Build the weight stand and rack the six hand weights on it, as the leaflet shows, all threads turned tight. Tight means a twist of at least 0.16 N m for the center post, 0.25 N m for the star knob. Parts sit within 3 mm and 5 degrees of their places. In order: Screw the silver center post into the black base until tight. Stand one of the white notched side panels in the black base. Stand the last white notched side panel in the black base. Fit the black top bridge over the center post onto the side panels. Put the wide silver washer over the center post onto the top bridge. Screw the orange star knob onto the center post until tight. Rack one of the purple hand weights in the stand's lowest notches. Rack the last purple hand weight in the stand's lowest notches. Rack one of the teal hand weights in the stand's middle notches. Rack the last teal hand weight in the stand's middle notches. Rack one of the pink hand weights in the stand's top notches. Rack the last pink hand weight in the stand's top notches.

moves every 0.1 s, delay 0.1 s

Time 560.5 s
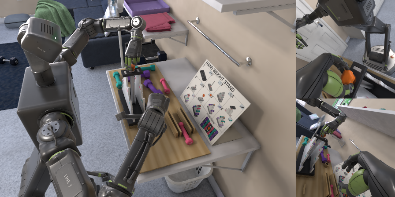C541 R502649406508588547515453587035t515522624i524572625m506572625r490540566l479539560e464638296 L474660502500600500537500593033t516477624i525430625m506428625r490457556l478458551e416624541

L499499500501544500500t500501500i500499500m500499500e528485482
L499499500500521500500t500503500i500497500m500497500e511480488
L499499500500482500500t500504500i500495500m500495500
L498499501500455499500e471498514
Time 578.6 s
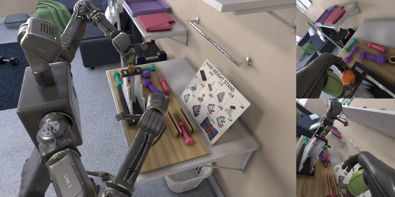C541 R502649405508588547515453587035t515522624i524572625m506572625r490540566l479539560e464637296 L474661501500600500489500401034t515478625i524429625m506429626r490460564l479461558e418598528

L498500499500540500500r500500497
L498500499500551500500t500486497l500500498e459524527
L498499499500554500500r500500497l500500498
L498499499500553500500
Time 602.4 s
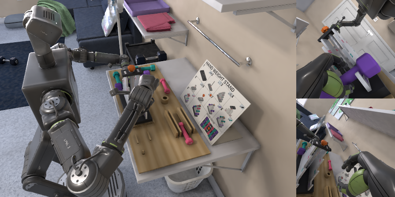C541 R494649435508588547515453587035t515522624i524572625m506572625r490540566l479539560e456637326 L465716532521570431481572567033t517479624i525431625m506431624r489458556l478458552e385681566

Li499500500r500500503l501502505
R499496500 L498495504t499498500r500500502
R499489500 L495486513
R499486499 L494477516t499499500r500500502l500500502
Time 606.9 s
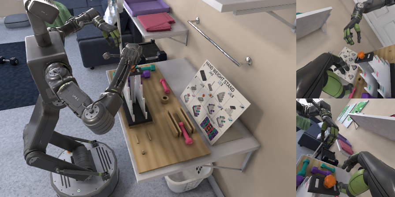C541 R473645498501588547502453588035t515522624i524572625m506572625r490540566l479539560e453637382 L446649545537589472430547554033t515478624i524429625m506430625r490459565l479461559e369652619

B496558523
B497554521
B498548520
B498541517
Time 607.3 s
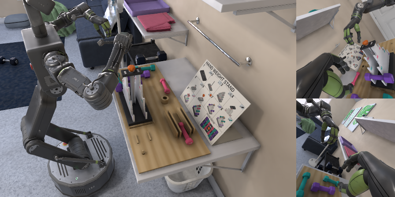C541 R459645528498588547496453588035t515522624i524572625m506572625r490540566l479539560e448637411 L430649573539588474426547549033t515478624i524429625m506430625r490459565l479461559e347652641

B498534514
B499526510
B499517507
B500507503
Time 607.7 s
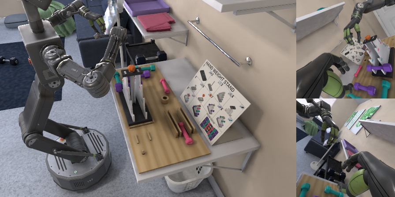C541 R451645544496588547492453588035t515522624i524572625m506572625r490540566l479539560e444637428 L420649587540588476424547546033t515478624i524429625m506430625r490459565l479461559e333652654

hold
hold
hold
hold
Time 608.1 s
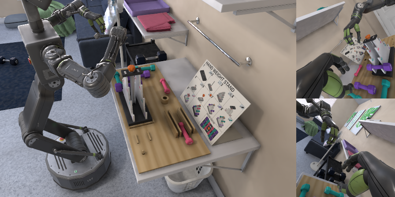C541 R452645544495588547492452588035t515522624i524572625m506572625r490540566l479539560e444637430 L420649587540589476424546546033t515478624i524429625m506430625r490459565l479461559e332652655

hold
hold
hold
hold
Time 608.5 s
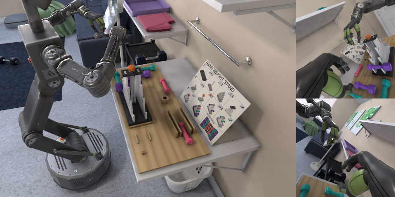C541 R451645545496588547492453588035t515522624i524572625m506572625r490540566l479539560e444637430 L420649588540588476424547545033t515478624i524429625m506430625r490459565l479461559e332652655

R504498501499507500500t500498500i500502500m500502500
R509497503497515500500
R512495505496521500500
R515494507496525500500
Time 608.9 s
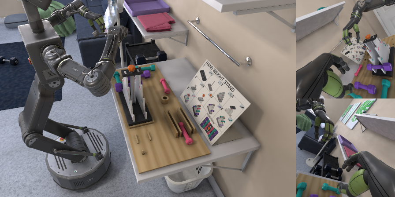C541 R455645546502590545505455589038t515520624i524573625m506574625r490540566l479539560e444636431 L420649587540589476424546546033t515478624i524429625m506430625r490459565l479461559e332652655

R516495508496526501500
R517495507496527501500
R517497507496528502500
R517498508496529502500e516482528
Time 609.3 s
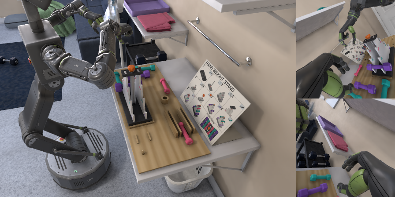C541 R463643549517592534541462583039t515520624i524574625m506574625r490540566l479539560e448631437 L420649588540589476424546546033t515478624i524429625m506430625r490459565l479461559e332652655

R516500509496529502500e516480533
R515501509497528503500e515482537
R514504509497528503500e514483540
R514507509497528503500e512484542
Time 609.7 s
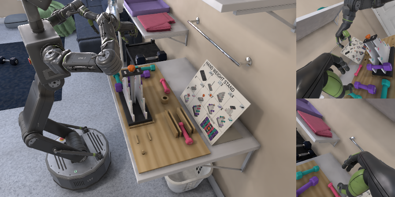C541 R471644552524595521574468560039t515520624i524574625m506574625r490540566l479539560e455623451 L420649588540589476424546546033t515478624i524429625m506430625r490459565l479461559e332652655

R513510510498528504500e510487544
R511512510498528505500e508490545
R510515509498528504500e506494545
R509518510499528504500e504497544
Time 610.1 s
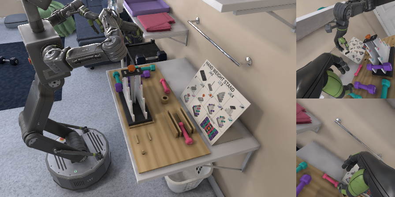C541 R477649556524597507594475524039t515520624i524574625m506574625r490540566l479539560e460617469 L420649588540589476424546545033t515478624i524429625m506430625r490459565l479461559e332652655

R507522511500527505500e499491542
R506526511500527505500e494485542
R504530511500528504500e492486542
R501534511501528504500e490490545
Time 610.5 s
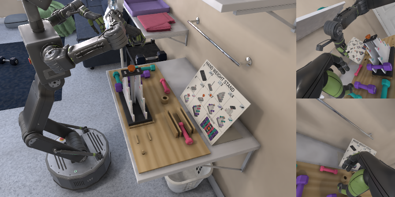C541 R480660561517598497597482483039t515520624i524574625m506574625r490540566l479539560e459613488 L420649588540589476424546545033t515478624i524429625m506430625r490459565l479461559e332652655

R499540512502527504500e491500544
R498544513503527504500e493513543
R497547513503528504500e493520542
R497547512503528503500e493527540
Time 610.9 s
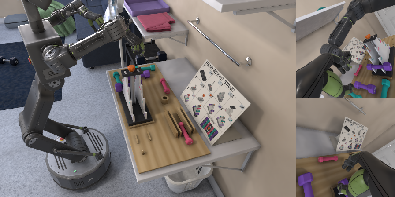C541 R479679567508599494582490443039t515520624i524574625m506574625r490540566l479539560e456613507 L420649588540589476424547545033t515478624i524429625m506430625r490459565l479461559e331652655

R496547512504527503500e494535536
R496547512504526503500
R497542510504524502500
R497536508504521501500
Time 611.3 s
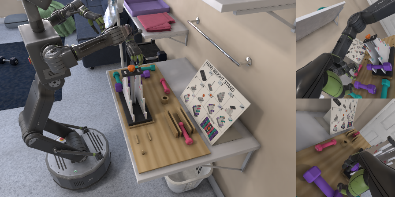C541 R478698573502600496556495417039t515520624i524574625m506574625r490540566l479539560e452628523 L420649588540589476424547545033t515478624i524429625m506430625r490459565l479461559e331652655

R497529506503517501500
R497521505502512501500e493527512 Le500502500
R498510502502506500500
R500502498501502500500
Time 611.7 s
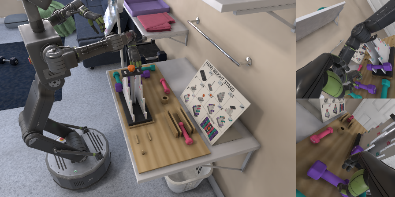C541 R476712577499600500531500405039t515520624i524574625m506574625r490540566l479539560e449642530 L420649588540588476424547545033t515478624i524429625m506430625r490459565l479461559e332652655

hold
hold
R499499499
hold
R500507499
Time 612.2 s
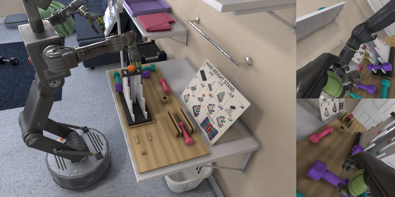C541 R477712576499600500530501405039t515520624i524574625m506574625r490540566l479539560e449643530 L420649588540588476424547546033t515478624i524429625m506430625r490459565l479461559e332652655

R500521498500499500500e497522502
R500529498e495529502
R500528498e493528503
R499523499t500511500i500489500m500488500e493523503
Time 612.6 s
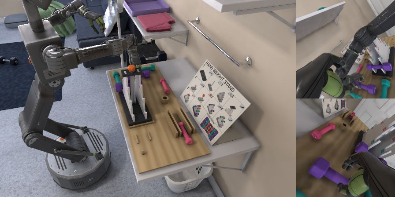C541 R477721577499600500531501405039t515520624i524574625m506574625r490540566l479539560e448650531 L420649588540588476424547545033t515478624i524429625m506430625r490459565l479461559e332652655

R499518499t501505500i499498500m500498500l500500499e493519503
R499511498t502519495i499491498m500491497r500500498l500500498e495513502
Rt500503499i499497499m500497499r500500499l501500500
R500501498t501518495i499488498m500488497r500500498l500500499
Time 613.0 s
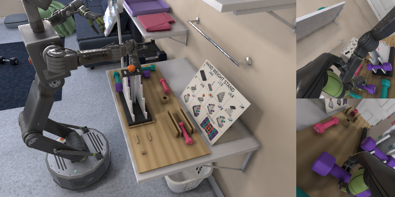C541 R477729577499600501531501405027t515527624i524569625m506569625r490540566l479539559e446658532 L419649588540588476424547545033t515478624i524429625m506430625r490459565l479461559e332652655

Rt503533487i498480494m499482493r500500497l500500497
Rt505540481i497478492m499479491l500500497
R499493499t505541481r500500497
R499480499r500500497l501501498
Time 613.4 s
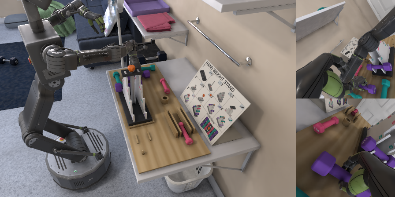C541 R477729577499600501531501405024t515528624i524566625m506566624r490540563l479539556e446658532 L419649588540588476424547545033t515478624i524429625m506430625r490459565l479461559e332652655

R498466496i498479492l501501498
R496456490502500499500t505541480r500500497l501501498
R490449484503500500500r500501497l500500498
R488446479504500501500e521463470
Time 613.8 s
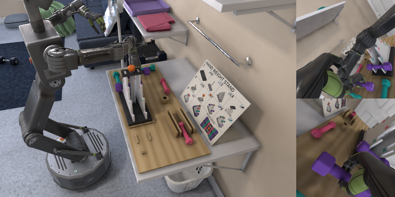C541 R476721576499600501531501405024t515528624i524566625m506566625r490540560l479540554e451653526 L420649588540589476424547545033t515478624i524429625m506430625r490459565l479461559e332652655

R486447477505500502500t504541480l500500498e517454471 Le501502500
R485449475504500502500e512451471
R485450476504500502500r499501499l500501499e505446473
R486450476505501503500e500446473
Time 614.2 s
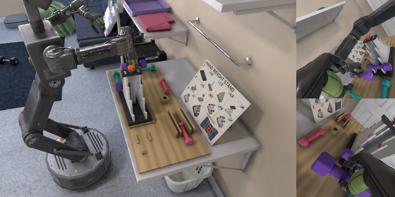C541 R471700567498600507532507405024t515528624i524566625m506566625r491541557l479540552e459635512 L420649588540588476424547545033t515478624i524429625m506430625r490459565l479461559e331652655

R485450475505501503500e495448472
R486448474505500502500m499479490r500501499l500501499e489445471
R488450472505500502500e484447468
R490452469506500503500e482454462
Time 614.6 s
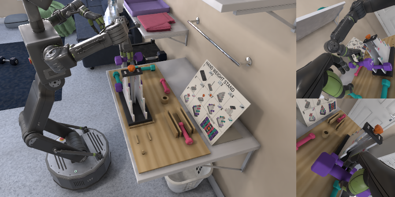C541 R464678555495599515531515406023t514528624i524566625m506567625r490542557l478541551e457611498 L420649588540588476424547545033t515478624i524429625m506430625r490459565l479461559e331652655

R493455465508500504500e485468453
R496458460509501504500e485477446
R501463456510501504500e486489440
R505468453512500504500e488504436
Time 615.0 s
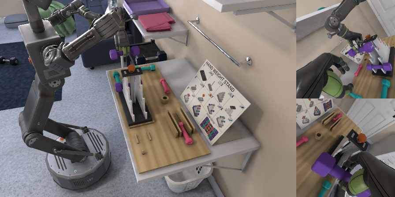C541 R461661541491596526529527408023t514528624i524566625m505567625r490542556l478542551e450596477 L420649588540588476424547545033t515478624i524429625m506430625r490459565l479461559e332652655

R508474450513500504500e489517434
R511480448512500504500e488526438
R515486448513500505500e487534443
R517492449513500505500
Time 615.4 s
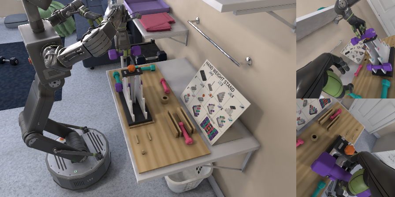C541 R465650520485589543527546415023t514528624i524566625m505567625r490542556l478542551e445603448 L420649587540588476424547546033t515478624i524429625m506430625r490459565l479461559e332652655

R518496450513501504500
R518500450513501504500
R518505451513500504500
R517511453513500504500
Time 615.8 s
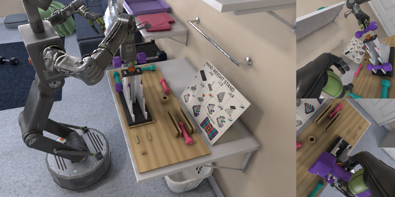C541 R473650498479577561522564427023t514529624i524567625m505568626r490542556l478542551e438622427 L420649587540589476424546546033t515478624i524429625m506430625r490459565l479461559e332652655

R516519456512500504500t505538481i497477492m500477489r500501500
R514526460511500503500
R511533466509500502500
R508539473507501502500t504537482i496475491
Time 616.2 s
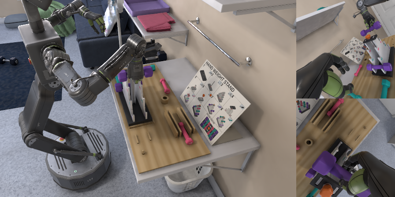C541 R481659478474562574518579441023t515530623i525568626m505569626r490543556l478542551e430639418 L420649587540589476424546546033t515478624i524429625m506430625r490459565l479461559e331652655

R505543480505500501500
R503545485503500500500
R501547489502500500500
R500547493502500500500e493501496
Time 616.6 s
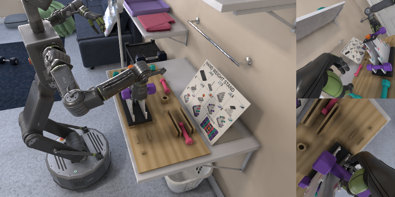C541 R484676470473554579516584448023t515531623i524569626m505569626r490543556l478542551e424648414 L420649587540589476424546546033t515478624i524429625m506430625r490459565l479461559e331652655

R499544495e495496497
R499539495500501500500t505536483m500475488e499495499
R499531496e504494501
R498523498500500500500e504492501
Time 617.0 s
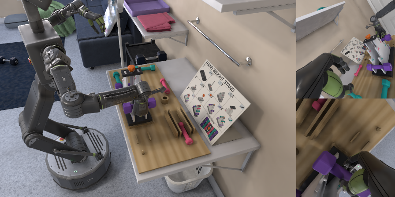C541 R485698466472552581515585450023t514531623i524569626m505569626r490543556l478542551e421648413 L420649587540589476424546545033t515478624i524429625m506430625r490459565l479461559e331652655

R499512499
R499502499
hold
R498495500
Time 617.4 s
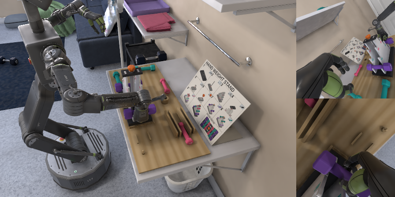C541 R485709466472551581515586451023t515531623i524569626m505569626r490543556l478542551e423646414 L420649587540589476424546546033t515478624i524429625m506430625r490459565l479461559e331652655

hold
R497497503500500499500t503535483i497474490
R495500510499500498500
R494503513498500498500
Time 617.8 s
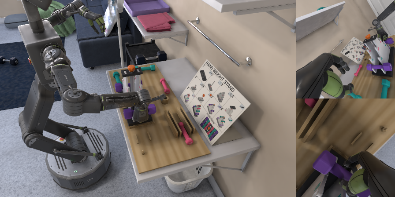C541 R485709466473551581515586451023t515531623i524569626m505569626r490543556l478542551e422646413 L420649587540589476424546546033t515478624i524429625m506430625r490459565l479461559e331652655

R495503511499500498500
R496504507
R498505503
R499506500499501499500
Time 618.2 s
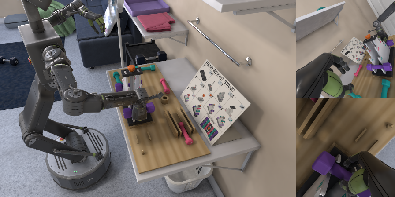C541 R484712471474553581517585450023t515531623i524569626m505569626r490543556l478542551e423646414 L420649587540589476424546546033t515478624i524429625m506430625r490459565l479461559e331652655

R499503500
R498503501500500500500t501519494i498487497m501486495
Rt499500500i500499500m500500501
R498500500t500498500i500503500m500503500
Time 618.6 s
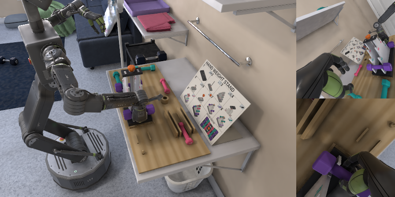C541 R484716471474554580517584449024t514530623i524569626m505569626r490543556l478542551e424645414 L420649587540589476424546546033t515478624i524429625m506430625r490459565l479461559e331652655

Rt500497500i500504500m499504500
Rt500497499i500504499m499504499
Ri500503500
Rt500496500i500499500m500499500r500499501l500500501
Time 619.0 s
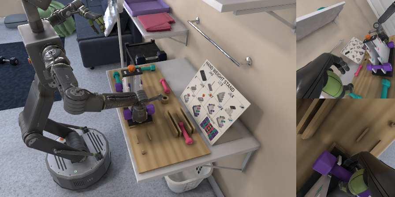C541 R484716472474553581517584449031t514527624i524573626m505573626r490543556l478542551e424645414 L420649588540589476424546546033t515478624i524429625m506430625r490459565l479461559e332652655

Rm501498500r500497503l500498504
Rt501498501i500497500m502497500r500498506l500499503
R497498500r500500505l500499504
Rr500500503
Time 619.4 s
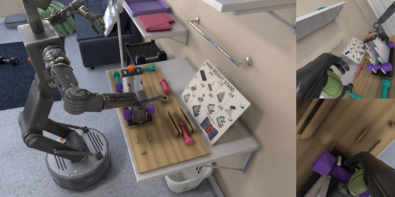C541 R484716471474554580517584449034t514523624i524572626m505572626r490541559l478541553e424645414 L420649587540589476424546546033t515478624i524429625m506430625r490459565l479461559e332652655

Rr500500502l501498504
Rr500500502
Rr500500502l501499503
R499498498r500500502
R502491489r500500502
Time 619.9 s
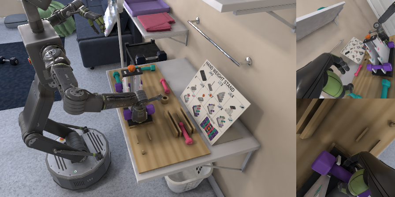C541 R483716471474554580517584449033t515523624i524571626m506571626r490541564l479539558e424645414 L420649587540589476424546546033t515478624i524429625m506430625r490459565l479461559e332652655

R505484480500499499500l500500501
R506481479497494498500r500499501
R506481484494488498500
R505482492491482496500
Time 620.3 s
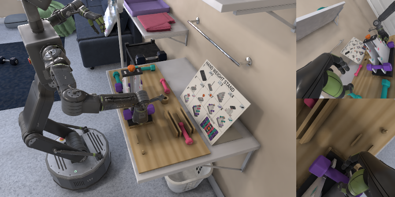C541 R485711464472555578520583448033t515523624i524571626m506571626r490541566l479539560e422646413 L420649587540589476424546546033t515478624i524429625m506430625r490459565l479461559e332652655

R504484497489477494500
R503485499488475492500
R502485500488474491500
R501484499490474490500
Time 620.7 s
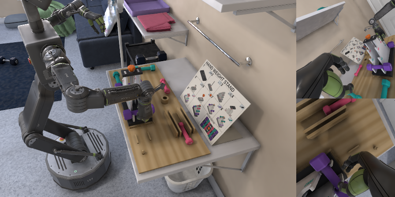C541 R487705461457567560540574446033t515523624i524571626m506571626r490540566l479539560e426643416 L420649587540589476424546546033t515478624i524429625m506430625r490459565l479461559e332652655

R501484499491474489500
R500485499492475488500
R500485499494475487500
R500485498495474487500
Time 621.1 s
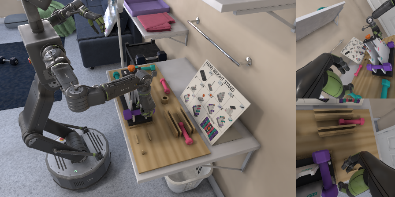C541 R488699459452584526574555461033t515523624i524571626m506571626r490540566l479539560e426643415 L420649587540589476424546546033t515478624i524429625m506430625r490459565l479461559e332652655

R499485498496474486500
R499484497497475486500
R499483496499475486500e481512492
R499483496501474486500
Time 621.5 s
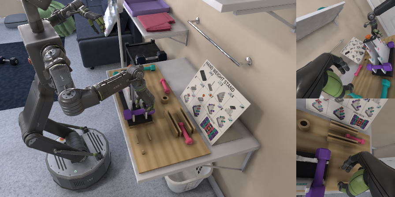C541 R489693457465594504593535492033t515523624i524571626m506571626r490540566l479539560e420645412 L420649587540589476424546546033t515478624i524429625m506430625r490459565l479461559e332652655

R499483496502474486500
R498482495503474486500
R499481494504474486500
R500480493505475487500e483516497
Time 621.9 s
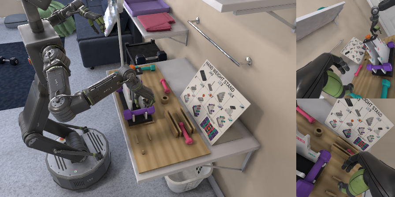C541 R490686454487599497594514530033t515523624i524571626m506571626r490540566l479539560e410651409 L420649587540589476424546546033t515478624i524429625m506430625r490459565l479461559e332652655

R500479492507475488500e487516499
R501478491508474488500e494513501
R502477490509474489500
R502475489510474490500
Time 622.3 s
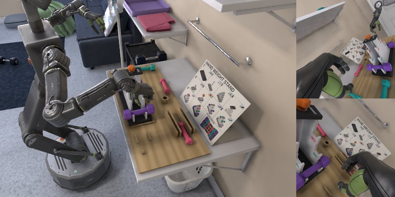C541 R491677451506600505576492564033t515523624i524571626m506571626r490540566l479539560e405657408 L420649587540589476424546546033t515478624i524429625m506430625r490459565l479461559e332652655

R502472489511474491500
R503470488511474492500
R505468487511475494500
R505467487511478496500
